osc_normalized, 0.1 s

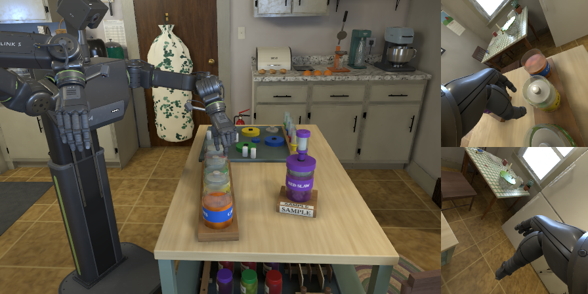R 478 -310 1184, 0 1 -100, 79 -62 0, 81, tips 13 -10 103, 18 89 104, 3 90 105, -11 90 102, -24 88 86. L 602 59 1039, 1 1 -100, -88 48 0, 22, tips 13 -15 104, 13 -64 105, 5 -37 62, -8 -34 55, -18 -33 50. Base. Camera 1117 -711 1447, -51 76 -39, 84 55 -2

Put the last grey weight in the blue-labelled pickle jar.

[-0.001, 0.003, 0.001, 0.000, 0.000, 0.000, -1.00, 0.000, 0.000, 0.000, 0.000, 0.000, 0.000, 0.000, 0.000, 0.000, 0.000, 0.000, 0.000, 0.000, 0.000, 0.000, -0.029, 0.151, -0.009, -0.002, -0.002, 0.073, 0.44, 0.000, 0.000, 0.000, 0.000, 0.000, 0.000, 0.000, 0.000, 0.000, 0.000, 0.000, 0.000, 0.000, 0.000, 0.000, 0.000, 0.000, 0.000]
